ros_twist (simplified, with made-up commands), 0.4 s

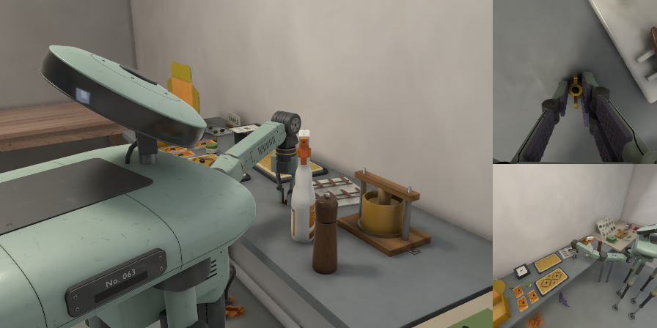R 829 289 20, 0 0 -100, 39 -92 0, 17. Base. Camera -223 -600 621, 66 67 -33, 70 -71 -3

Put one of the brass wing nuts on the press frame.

twist: {linear: {x: 0.001, y: -0.002, z: 0.083}, angular: {x: 0.00, y: -0.05, z: 0.03}}
gripper: {position: 0.000}
cmd_vel: {linear: {x: 0.000, y: 0.000}, angular: {z: 0.000}}
